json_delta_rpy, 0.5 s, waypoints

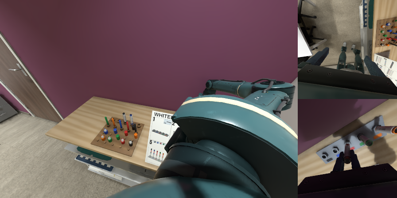R 111 -741 128, 1 0 -100, -99 -11 -1, 19. L 393 139 443, 0 0 -100, 0 -100 0, 110. Base. Head -52 36. Camera 83 -69 624, 50 -64 -59, -79 -62 0

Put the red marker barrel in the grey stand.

{"right": {"position": {"x": -0.4, "y": 0.2, "z": -5.2}, "rotation": {"roll": -0.3, "pitch": 0.1, "yaw": -0.3}, "grip": 0.12}, "left": {"position": {"x": 0.2, "y": 0.4, "z": -0.1}}, "base": {"forward": 0.0, "left": -0.3, "turn_left": 0.0}}
